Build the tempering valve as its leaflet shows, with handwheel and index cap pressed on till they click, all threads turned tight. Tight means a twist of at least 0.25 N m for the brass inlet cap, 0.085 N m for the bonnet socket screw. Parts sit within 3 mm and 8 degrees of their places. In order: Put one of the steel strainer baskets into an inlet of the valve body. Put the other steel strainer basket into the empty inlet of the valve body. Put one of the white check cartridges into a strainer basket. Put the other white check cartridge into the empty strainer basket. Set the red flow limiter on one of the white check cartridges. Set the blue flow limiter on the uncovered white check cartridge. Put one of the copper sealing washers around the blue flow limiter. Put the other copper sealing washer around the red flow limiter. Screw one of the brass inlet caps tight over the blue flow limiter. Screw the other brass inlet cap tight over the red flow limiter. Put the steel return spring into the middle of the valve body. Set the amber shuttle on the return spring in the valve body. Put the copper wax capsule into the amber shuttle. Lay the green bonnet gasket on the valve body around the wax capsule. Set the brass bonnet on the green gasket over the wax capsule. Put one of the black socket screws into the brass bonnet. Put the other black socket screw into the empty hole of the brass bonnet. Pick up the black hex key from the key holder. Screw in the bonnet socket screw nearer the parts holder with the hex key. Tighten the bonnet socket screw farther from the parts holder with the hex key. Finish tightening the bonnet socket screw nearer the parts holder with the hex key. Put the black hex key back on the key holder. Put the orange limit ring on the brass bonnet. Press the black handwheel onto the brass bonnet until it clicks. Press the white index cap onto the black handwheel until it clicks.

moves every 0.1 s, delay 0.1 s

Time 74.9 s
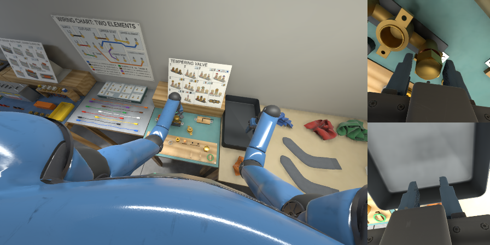C559 R614686343500600500598500482036e576641274 L488701379500600500587500549052e465638302 E511560

L500499500500447500500
L500500499500447500500
L500500499500447500500
L500500500500447500500
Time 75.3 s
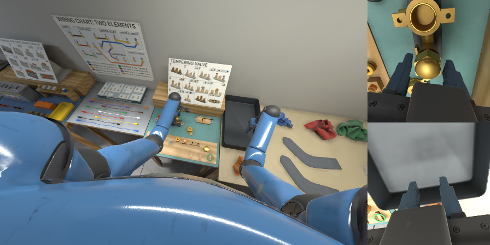C559 R614686343500600500598500482036e576641274 L488701379500600500535500594052e465638302 E511560

L500500500500447500500
L500500500500447500500
L500499500500447500500
L500499500500451500500
